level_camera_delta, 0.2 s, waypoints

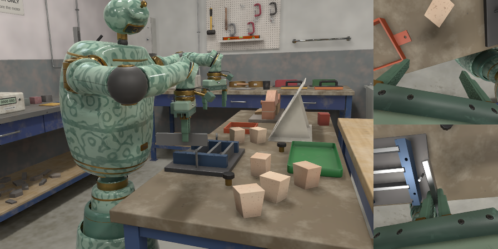R -10 240 1004, -1 100 -1, -22 -1 -98, 10. L 125 209 1494, 0 100 -1, -78 0 -62, 110. Base. Camera 368, -1 19 98, 100 3 0

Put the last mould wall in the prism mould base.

R504499567500441501490 L499499500 B500500500
